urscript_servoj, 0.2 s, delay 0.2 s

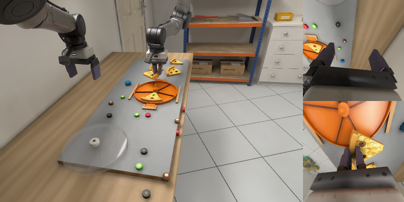R joints 10 27 -79 119 15 -94 -12, 167 -57 94, 0 0 -100, 100 5 0, 15. L joints 64 52 -103 118 58 -69 -18, 376 230 199, 0 0 -100, 100 -3 0, 94. Torso joints 580. Base. Camera -70 800 495, 26 -80 -54, -96 -27 -6
servoj([0.1683, 0.4719, -1.3710, 2.0695, 0.2551, -1.6358, -0.2133]) # right
rq_move(215) # right
servoj([1.1155, 0.9068, -1.7964, 2.0611, 1.0142, -1.2128, -0.3084]) # left
rq_move(0) # left
set_torso([0.580])
set_base([0.000, 0.000, 0.0000])

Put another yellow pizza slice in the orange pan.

servoj([0.1276, 0.3519, -1.5920, 2.0150, 0.1218, -1.6625, -0.3313]) # right
rq_move(239) # right
servoj([1.1157, 0.9057, -1.7961, 2.0599, 1.0142, -1.2123, -0.3087]) # left
set_base([0.000, 0.000, 0.0001])
